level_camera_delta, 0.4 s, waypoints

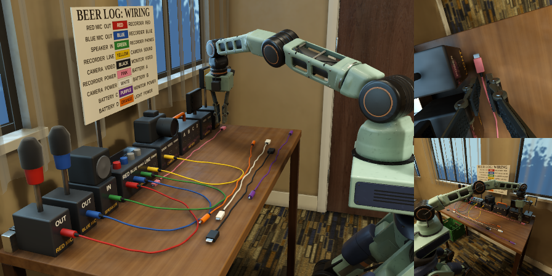R 44 422 1596, 3 99 14, 93 2 -36, 14. Base. Camera 480, -1 30 95, 100 3 0

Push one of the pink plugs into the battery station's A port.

R497539498491500504500 B500500500
